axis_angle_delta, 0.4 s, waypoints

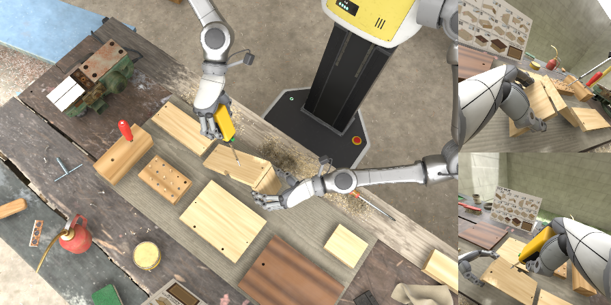R 611 -113 1100, 4 42 -91, 100 6 7, 35, tips 14 25 134, 25 76 135, 7 76 135, -11 46 60. L 597 40 888, 5 -89 -45, -100 -5 -3, 83, tips 10 0 134, 26 -99 136, 7 -100 135, -11 -100 131. Base. Camera 999 182 2055, -33 -23 -92, -61 79 2

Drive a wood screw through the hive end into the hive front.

right position: -3.2 3.2 -0.4; rotation: 0.97 0.24 0.08 7.2; gripper: 2.1; thumb: 0.1 4.3 -1.8; index: -0.2 -2.5 -0.8; middle: -0.1 -2.2 -0.8; ring: 0.0 -0.1 0.0
left position: 0.0 0.0 0.1; rotation: -0.27 -0.96 0.03 0.1; gripper: 6.8; thumb: -0.3 -4.7 -0.6; index: -0.2 2.6 -0.1; middle: 0.0 1.4 -0.2; ring: 0.0 0.8 0.0
base: 0.0 0.0 0.0
